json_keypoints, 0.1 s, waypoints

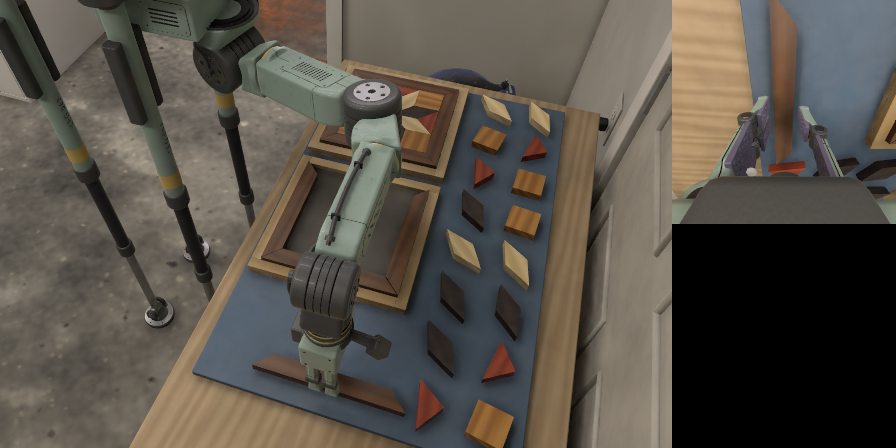R 595 -499 65, 0 0 -100, 0 100 0, 36. Base. Camera 716 -825 878, -19 58 -79, 95 31 0
{"arm": {"points": [594.8, -499.8, 184.6, 594.9, -527.4, 64.5, 594.9, -471.6, 64.6]}, "base": [0.0, 0.0, 0.000]}

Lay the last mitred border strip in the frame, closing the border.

{"arm": {"points": [594.9, -499.9, 173.9, 595.0, -527.4, 53.8, 594.8, -471.6, 54.0]}, "base": [-0.6, -0.1, 0.000]}
